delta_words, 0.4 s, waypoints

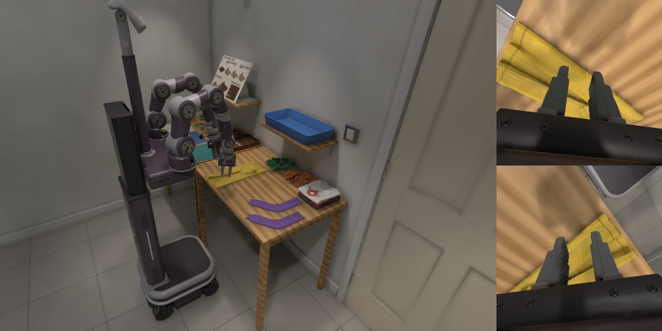R -111 839 1341, -9 99 9, -99 -9 -5, 31. L -183 842 1558, 11 99 -7, 46 1 89, 29. Base. Camera 951, 1 50 86, 100 -2 0

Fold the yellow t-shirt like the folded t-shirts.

R left 26 down 25 away 30 tipaway 3 ccw 26 tipright 3 L left 31 down 24 near 64 cw 25 B500500500
